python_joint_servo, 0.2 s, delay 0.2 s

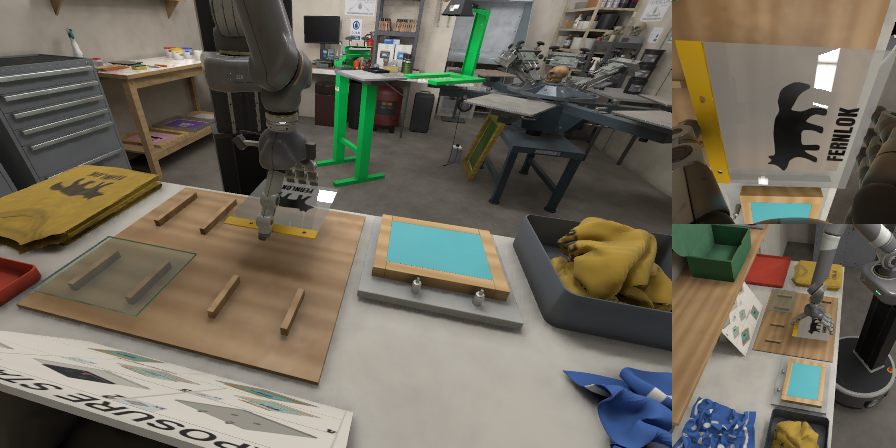R joints 21 41 22 124 -47 26 -115, 486 -11 90, -1 0 -100, -79 61 0, 152, tips 0 -114 161, 30 110 165, 0 111 164, -30 111 164. Torso joints 884. Base. Camera 1049 -157 435, -75 36 -56, 40 91 4
arm.servo_j([0.371, 0.713, 0.387, 2.165, -0.821, 0.458, -2.010])
arm.gripper.move(0.152)
arm.move_thumb(0.000, -0.114, 0.161)
arm.move_index(0.030, 0.110, 0.165)
arm.move_middle(0.000, 0.111, 0.164)
arm.move_ring(-0.030, 0.111, 0.164)
torso.move(0.884)
base.move(0.000, 0.000, 0.000)

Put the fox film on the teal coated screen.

arm.servo_j([0.249, 0.818, 0.448, 1.936, -0.791, 0.635, -2.021])
arm.move_thumb(0.000, -0.110, 0.163)
arm.move_index(0.030, 0.106, 0.167)
arm.move_middle(0.000, 0.110, 0.165)
arm.move_ring(-0.030, 0.109, 0.165)
